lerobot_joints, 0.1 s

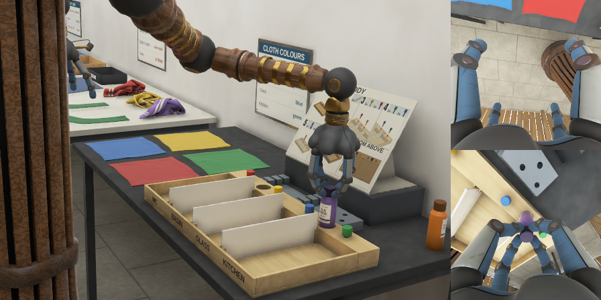R joints -23 67 102 109 -64 -88 29, 517 -527 972, 0 1 -100, -47 -88 -1, 24, tips 0 -20 179, 22 0 178, 0 24 179, -23 0 179. L joints 89 69 -92 131 73 -102 155, 465 426 1109, 0 0 -100, 42 -91 0, 195, tips 0 110 179, 110 0 179, 0 -110 179, -110 0 179. Torso joints 501. Base. Camera -902 -1104 1521, 81 52 -29, 55 -84 3
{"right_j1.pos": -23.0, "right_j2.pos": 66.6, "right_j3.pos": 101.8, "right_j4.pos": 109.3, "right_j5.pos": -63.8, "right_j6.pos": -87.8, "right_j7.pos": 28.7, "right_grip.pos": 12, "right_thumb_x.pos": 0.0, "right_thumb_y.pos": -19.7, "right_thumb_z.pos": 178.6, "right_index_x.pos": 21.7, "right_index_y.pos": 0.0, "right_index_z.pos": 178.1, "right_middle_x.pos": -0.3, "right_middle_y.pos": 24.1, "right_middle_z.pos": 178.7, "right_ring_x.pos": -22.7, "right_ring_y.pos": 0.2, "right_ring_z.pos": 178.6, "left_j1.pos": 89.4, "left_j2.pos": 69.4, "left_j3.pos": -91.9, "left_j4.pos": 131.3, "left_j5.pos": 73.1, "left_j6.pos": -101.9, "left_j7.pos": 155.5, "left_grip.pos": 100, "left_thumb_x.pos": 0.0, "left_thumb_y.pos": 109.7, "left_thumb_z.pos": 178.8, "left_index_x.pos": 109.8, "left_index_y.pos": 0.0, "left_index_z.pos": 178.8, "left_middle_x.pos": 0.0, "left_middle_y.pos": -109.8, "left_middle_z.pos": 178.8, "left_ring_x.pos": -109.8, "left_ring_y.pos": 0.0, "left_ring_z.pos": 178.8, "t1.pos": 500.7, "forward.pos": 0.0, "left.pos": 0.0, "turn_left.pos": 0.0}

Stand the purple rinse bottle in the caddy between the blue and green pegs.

{"right_j1.pos": -23.0, "right_j2.pos": 66.3, "right_j3.pos": 102.1, "right_j4.pos": 109.1, "right_j5.pos": -63.4, "right_j6.pos": -87.6, "right_j7.pos": 28.8, "right_grip.pos": 5, "right_thumb_x.pos": 0.0, "right_thumb_y.pos": -2.2, "right_thumb_z.pos": 168.9, "right_index_x.pos": -2.6, "right_index_y.pos": 0.4, "right_index_z.pos": 163.4, "right_middle_x.pos": -0.4, "right_middle_y.pos": -3.7, "right_middle_z.pos": 162.9, "right_ring_x.pos": 4.1, "right_ring_y.pos": 0.2, "right_ring_z.pos": 161.8, "left_j1.pos": 89.4, "left_j2.pos": 69.4, "left_j3.pos": -91.9, "left_j4.pos": 131.3, "left_j5.pos": 73.0, "left_j6.pos": -101.9, "left_j7.pos": 155.4, "left_grip.pos": 100, "left_thumb_x.pos": 0.0, "left_thumb_y.pos": 109.7, "left_thumb_z.pos": 178.8, "left_index_x.pos": 109.8, "left_index_y.pos": 0.0, "left_index_z.pos": 178.8, "left_middle_x.pos": 0.0, "left_middle_y.pos": -109.8, "left_middle_z.pos": 178.8, "left_ring_x.pos": -109.8, "left_ring_y.pos": 0.0, "left_ring_z.pos": 178.8, "t1.pos": 500.8, "forward.pos": 0.0, "left.pos": -0.1, "turn_left.pos": 0.0}
